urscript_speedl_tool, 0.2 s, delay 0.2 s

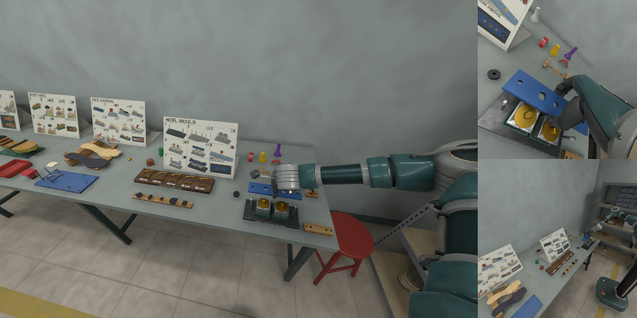R 150 541 419, 0 100 0, 18 0 98, 46, tips 15 16 124, 24 77 125, 6 77 125, -10 43 56, -22 42 51. Base. Camera 667, 0 66 75, 100 0 0

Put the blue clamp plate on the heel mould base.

speedl(in_tool([0.001, -0.075, 0.014, 0.03, -0.04, 0.04]), a=5)
rq_move(171)
set_thumb([0.000, 0.000, 0.000])
set_index([0.000, 0.000, 0.000])
set_middle([0.000, 0.000, 0.000])
set_ring([0.000, 0.000, 0.000])
set_little([0.000, 0.000, 0.000])
set_base([0.000, 0.000, 0.00])
